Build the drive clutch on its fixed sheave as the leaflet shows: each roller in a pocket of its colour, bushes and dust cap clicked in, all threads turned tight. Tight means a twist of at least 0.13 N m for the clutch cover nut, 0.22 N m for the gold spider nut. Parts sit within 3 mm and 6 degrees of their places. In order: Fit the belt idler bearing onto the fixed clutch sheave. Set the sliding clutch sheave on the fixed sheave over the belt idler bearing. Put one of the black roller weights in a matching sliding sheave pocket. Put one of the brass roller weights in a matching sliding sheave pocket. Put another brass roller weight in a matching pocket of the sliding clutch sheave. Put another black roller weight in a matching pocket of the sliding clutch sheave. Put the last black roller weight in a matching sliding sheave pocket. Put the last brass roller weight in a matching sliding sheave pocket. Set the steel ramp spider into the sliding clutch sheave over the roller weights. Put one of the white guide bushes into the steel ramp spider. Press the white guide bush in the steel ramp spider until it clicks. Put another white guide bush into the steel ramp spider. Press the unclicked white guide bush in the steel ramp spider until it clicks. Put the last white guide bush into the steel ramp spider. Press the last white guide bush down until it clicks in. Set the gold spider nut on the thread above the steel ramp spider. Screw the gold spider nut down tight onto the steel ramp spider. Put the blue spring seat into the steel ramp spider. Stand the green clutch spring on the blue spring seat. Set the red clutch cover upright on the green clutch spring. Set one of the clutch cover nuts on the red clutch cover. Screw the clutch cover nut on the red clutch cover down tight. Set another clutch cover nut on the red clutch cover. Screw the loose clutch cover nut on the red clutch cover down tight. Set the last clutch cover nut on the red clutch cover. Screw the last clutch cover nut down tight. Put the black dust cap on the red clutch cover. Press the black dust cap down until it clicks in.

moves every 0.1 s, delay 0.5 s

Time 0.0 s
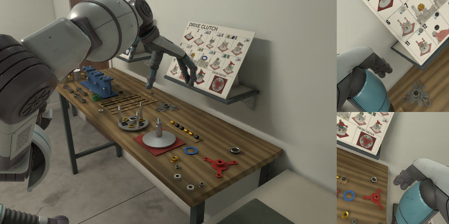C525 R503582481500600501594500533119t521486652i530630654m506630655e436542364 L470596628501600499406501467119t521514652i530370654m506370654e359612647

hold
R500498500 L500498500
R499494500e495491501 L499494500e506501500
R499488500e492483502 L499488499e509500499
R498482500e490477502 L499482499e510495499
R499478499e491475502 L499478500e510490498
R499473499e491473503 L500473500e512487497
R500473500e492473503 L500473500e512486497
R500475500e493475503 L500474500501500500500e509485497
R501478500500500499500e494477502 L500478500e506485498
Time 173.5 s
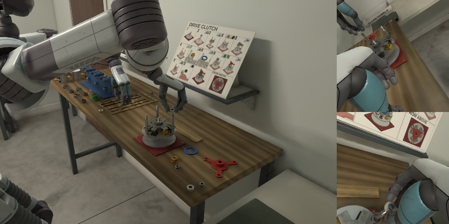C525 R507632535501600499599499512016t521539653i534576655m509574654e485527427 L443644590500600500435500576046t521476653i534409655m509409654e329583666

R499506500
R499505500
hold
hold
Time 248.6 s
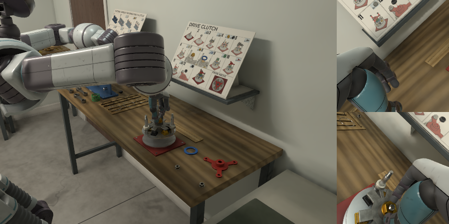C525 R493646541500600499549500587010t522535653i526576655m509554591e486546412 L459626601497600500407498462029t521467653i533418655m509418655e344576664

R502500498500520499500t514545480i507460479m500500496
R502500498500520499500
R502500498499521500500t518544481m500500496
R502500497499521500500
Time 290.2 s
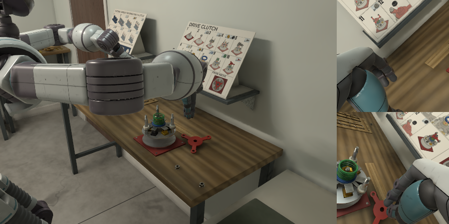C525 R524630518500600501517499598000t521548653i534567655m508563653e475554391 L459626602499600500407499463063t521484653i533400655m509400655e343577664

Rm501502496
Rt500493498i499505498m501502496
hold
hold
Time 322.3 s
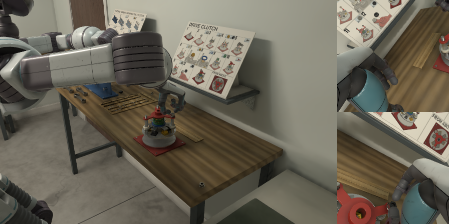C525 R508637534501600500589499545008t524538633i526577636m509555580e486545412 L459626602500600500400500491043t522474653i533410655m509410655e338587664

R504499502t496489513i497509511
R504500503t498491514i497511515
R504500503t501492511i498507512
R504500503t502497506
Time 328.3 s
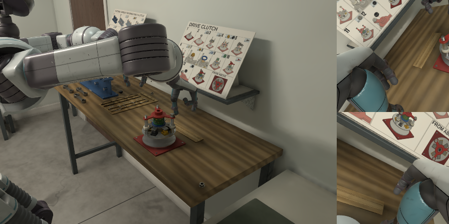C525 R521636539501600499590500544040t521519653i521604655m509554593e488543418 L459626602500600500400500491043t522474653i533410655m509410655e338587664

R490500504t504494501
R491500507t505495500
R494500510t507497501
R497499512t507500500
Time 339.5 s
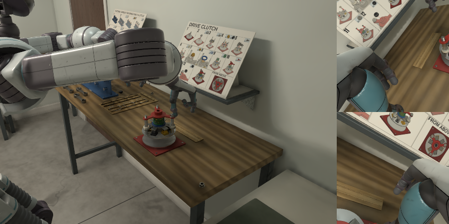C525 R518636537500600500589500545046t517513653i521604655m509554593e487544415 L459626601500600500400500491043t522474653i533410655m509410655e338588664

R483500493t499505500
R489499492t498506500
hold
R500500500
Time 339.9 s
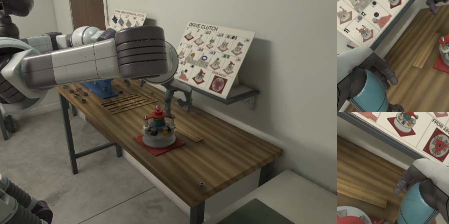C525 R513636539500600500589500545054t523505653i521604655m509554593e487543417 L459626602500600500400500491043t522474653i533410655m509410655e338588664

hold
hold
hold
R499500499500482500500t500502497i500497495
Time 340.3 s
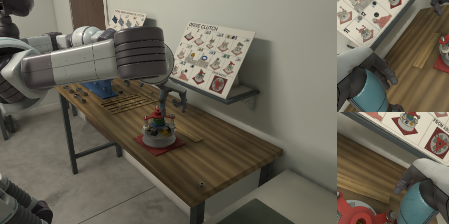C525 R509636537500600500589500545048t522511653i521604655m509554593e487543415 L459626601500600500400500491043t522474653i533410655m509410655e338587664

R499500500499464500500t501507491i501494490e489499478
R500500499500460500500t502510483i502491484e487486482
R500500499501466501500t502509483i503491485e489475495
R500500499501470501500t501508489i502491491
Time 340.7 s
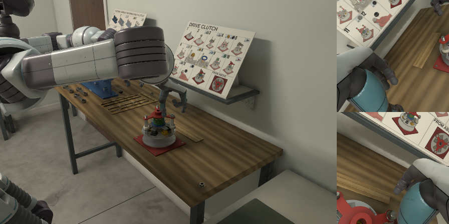C525 R509636537500600500589500546047t522511653i521604655m509554593e487543415 L459626602500600500400500491043t522474653i533410655m509410655e338588664

R500501500500472501500t500508496i501491497
R500501500500474500500t500505499i501494499
R500502499500475500500t500506500i501495500e501499503
R500503499500476501500t500496501i500498499
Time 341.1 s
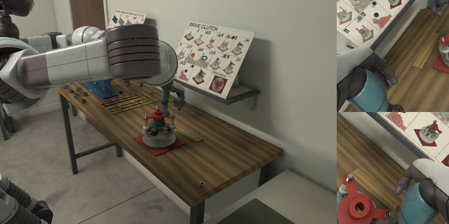C525 R508636537500600499559500581031t524522638i524593639m509554593e482538409 L459626601500600500400500491043t522474653i533410655m509410655e338587664

R500503500500475501500t500498500i500499500
R500505500500473501500t500501500i500499500
R499506499500470501500t500505499
R499507499500468501500t500505499
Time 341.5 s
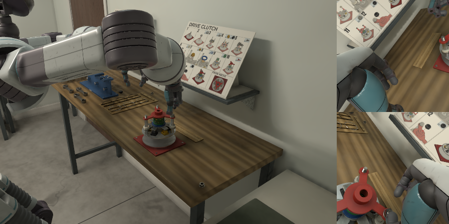C525 R508637537501600499520500598019t524530634i526584635m509554593e482535410 L459626602500600500400500491043t522474653i533410655m509410655e338587664

R499508499500463500500t500501499i500498499
R498509499500460500500i500501500
R499506500500471501500i500499500
Rt500502499i500498499m500500498
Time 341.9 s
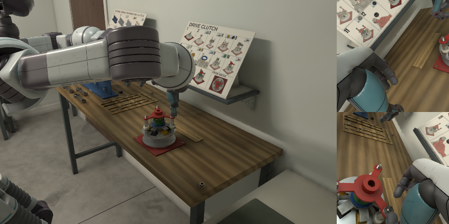C525 R508638537500600500481500598018t524531634i526583635m509554593e485545410 L459626602500600500400500491043t522474653i533410655m509410655e338588664

Rt501504499i501496498m500499496
Rt500502500i500501500m500500501
R499500499t500500501m500500502
hold
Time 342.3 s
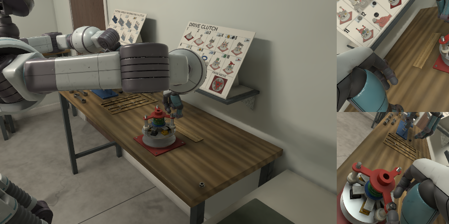C525 R507641537500600501442500582017t524531633i526583635m509554593e490553417 L459626602500600500400500491043t522474653i533410655m509410655e338588664

Rt500502501i500497501
Rt500505500i500496500
R499500500i501495500
Rt500499500i501495500
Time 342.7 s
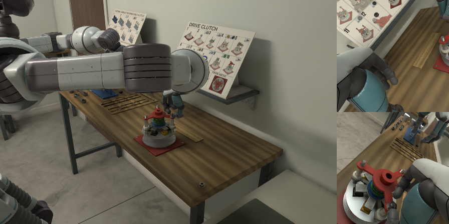C525 R507641537500600500441500581014t524534633i526582635m509554593e490553418 L459626602500600500400500491043t522474653i533410655m509410655e338587664

Ri501495500
Ri500495500
Ri500495500
Ri500495500
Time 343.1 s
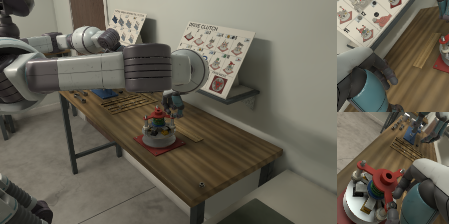C525 R507641537500600500441500581011t524536634i526579635m509554593e490553418 L459626602500600500400500491043t522474653i533410655m509410655e338588664

R500500500500503500500i501495500
R500500500500510500500i501495500
R501500499500516500500t500504499i500497499
R501500499500518500500t501515494i502489493m500500497
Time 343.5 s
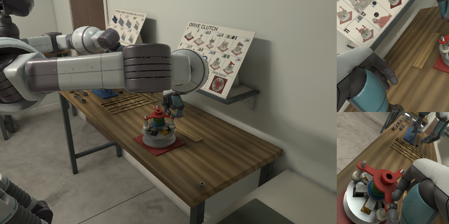C525 R507641537500600500441500581009t524534634i527572635m509554593e490553418 L459626602500600500400500491043t522474653i533410655m509410655e338588664

R501500499501518499500t503524489i504481486m500499496
R501500500501518499500t503526487i505478484
R501500500500519500500t504525487m500500496
R501500500500519500500t504527486i505475483m500500496
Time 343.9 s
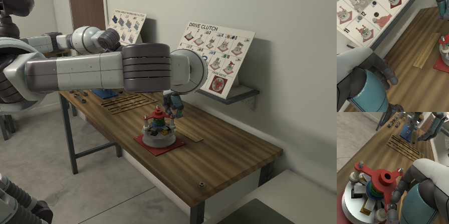C525 R507641537500600500454500589006t524535633i527569636m509554593e489552415 L459626602500600500400500491043t522474653i533410655m509410655e338588664

R502500500501519500500t505527486m500500496
R501501499500518499500m500500496
R501501499500518499500
R501501499500519500500t506527485i505475481m500500496
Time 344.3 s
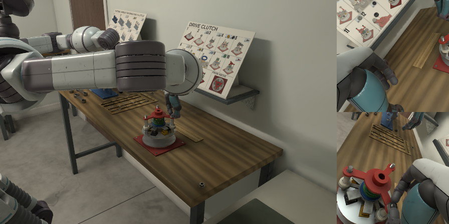C525 R508641536500600500479500598003t523537633i528569635m509554588e486549411 L459626602500600500400500491043t522474653i533410655m509410655e338588664

R501501499500519500500
R501501499500519500500m500501497
R502501499499519500500
R501501499499519500500
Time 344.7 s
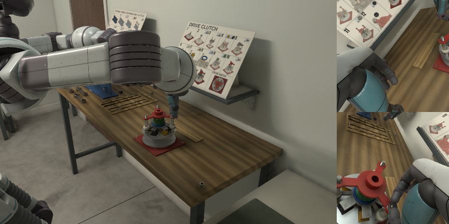C525 R508641536500600500501500600003t522538634i528568636m509554583e484543409 L459626602500600500400500491043t522474653i533410655m509410655e338588664

R501501499499519499500m500501499
R501501498500519499500
R502501498500517500500
R502501499500513500500
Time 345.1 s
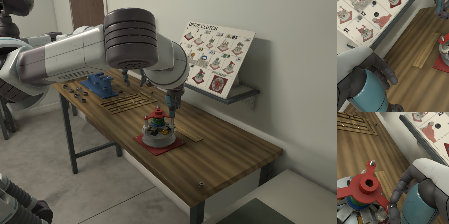C525 R508641536499600500527500596003t521538634i528568636m509554580e481532412 L459626602500600500400500491043t522474653i533410655m509410655e338588664

R501501499500509500500
R501501499500507500500
R501500500500499500500t509527485i505474481
hold
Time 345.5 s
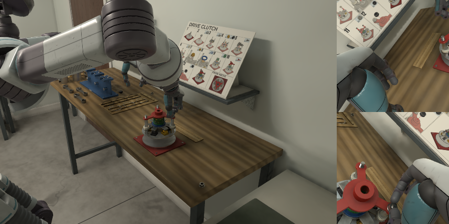C525 R509641535500600500552500585004t521538634i528568636m509555579e481531413 L459626602500600500400500491043t522474653i533410655m509410655e338588664

hold
hold
hold
Rt507521490i504480486
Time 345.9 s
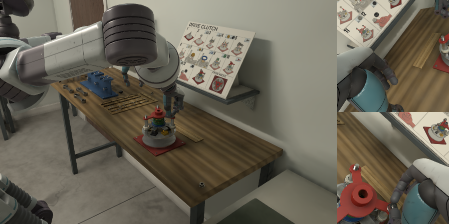C525 R509641535500600500554500584004t521538634i528568636m509555579e481533412 L459626602500600500400500491043t522474653i533410655m509410655e338588664

Rt502508497i501493496
Rt500499500i500501500
R500501500
Rt500499500i500501500
Rt500498500i500501500
Rt500496500i500503500
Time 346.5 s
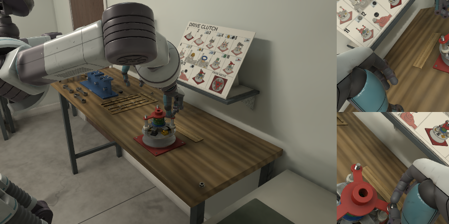C525 R509641535500600500554500584004t521538634i528568637m509555579e481532412 L459626602500600500400500491043t522474653i533410655m509410655e338588664

Rt501493500i499509499m500499504
Rt502492500i498514499m500499508
Rt503496500i498511499m500498509
Rt502500500m500500508
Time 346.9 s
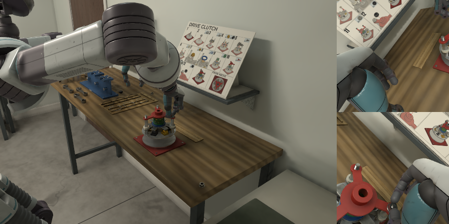C525 R509641535500600500555500584006t521537634i528570637m509555579e481532412 L459626602500600500400500491043t522474653i533410655m509410655e338588664

Rt501503500m500500506
Rt501503500m500501504
Rt501503500
R500498500
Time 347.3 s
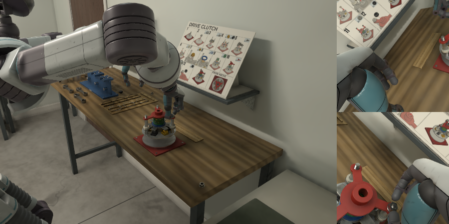C525 R509641535500600500555500584018t522529634i526580636m509554585e481532412 L459626602500600500400500491043t522474653i533410655m509410655e338588664

R500488500t500502500m500500501
R501479497500499500500
R505481484500494500500
R510493469499489500500
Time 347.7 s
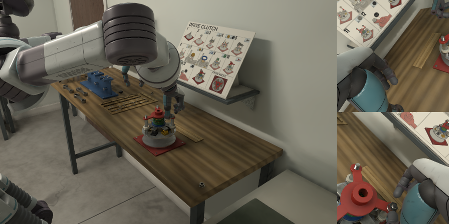C525 R509641535500600500555500584017t524532634i526584635m509554592e481532412 L459626602500600500400500491043t522474653i533410655m509410655e338588664

R514506458500486500500e484517462
R516515455500485500500e486533458
R517521453500484501500e486548455
R517522453499484501500e485556457
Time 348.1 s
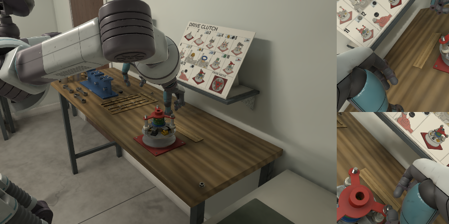C525 R510634531500600500550500587016t524533634i526584635m509554593e478529409 L459626602500600500400500491043t522474653i533410655m509410655e338587664

R517522453499483500500e484557462
R517522453499482499500
R517523452499482500500
R518524451499482500500
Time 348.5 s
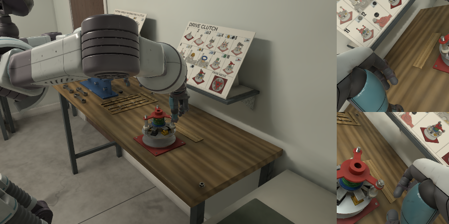C525 R516640513500600500531500595016t524533634i526584635m509554593e472541392 L459626602500600500400500491043t522474653i533410655m509410655e338587664

R519525451499481500500
R519526452499481500500
R518524453499481500500
R518524454498482500500
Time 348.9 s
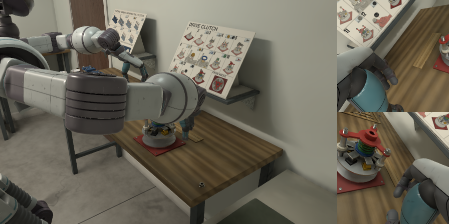C525 R522648496500600500510500600016t524533634i526584635m509554593e465563378 L459626602500600500400500491043t522474653i533410655m509410655e338587664

R515520461498485500500
R512515471498488500500
R507509483498493500500
hold
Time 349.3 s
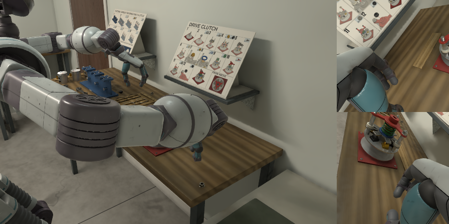C525 R531659474500600502480498598016t524533634i526584635m509554593e463570375 L459626602500600500400500491043t522474653i533410655m509410655e338587664

R501501499499499500500
hold
hold
R500500500
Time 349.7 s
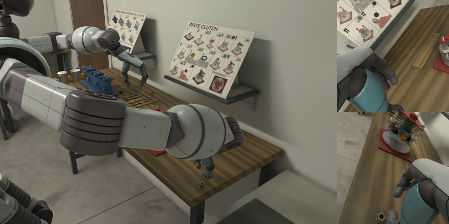C525 R535665464500600501467499594016t524533634i526584635m509554593e466567378 L459626602500600500400500491043t522474653i533410655m509410655e338587664

hold
R500506500
R500515500
R500523500499501500500
